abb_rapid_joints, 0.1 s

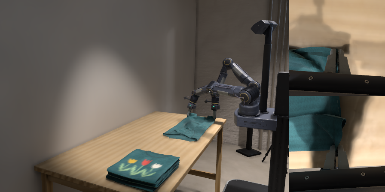R joints 6 47 6 118 -53 26 48, 385 -170 45, -3 7 -100, 0 -100 -7, 4. L joints -27 97 22 27 -59 62 51, 640 -159 45, 31 5 -95, 0 -100 -5, 4. Torso joints 585. Base. Camera -117 2117 604, 48 -87 -16, -88 -48 0
T_ROB_R: MoveAbsJ [5.7,46.8,5.5,118.0,-52.8,26.0,48.5], vmax, fine, tool0;
T_ROB_R: g_MoveTo 4.0;
T_ROB_L: MoveAbsJ [-27.3,96.6,22.3,26.6,-59.3,62.5,51.5], vmax, fine, tool0;
T_ROB_L: g_MoveTo 4.1;
Set_torso [584.5];
Set_base [0.0,0.0,0.0];

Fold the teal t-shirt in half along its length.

T_ROB_R: MoveAbsJ [6.6,44.0,9.0,118.7,-51.3,29.4,48.1], vmax, fine, tool0;
T_ROB_R: g_MoveTo 0.0;
T_ROB_L: MoveAbsJ [-26.3,92.4,22.4,31.8,-59.1,61.7,52.8], vmax, fine, tool0;
T_ROB_L: g_MoveTo 0.0;
Set_base [0.0,-0.2,0.0];
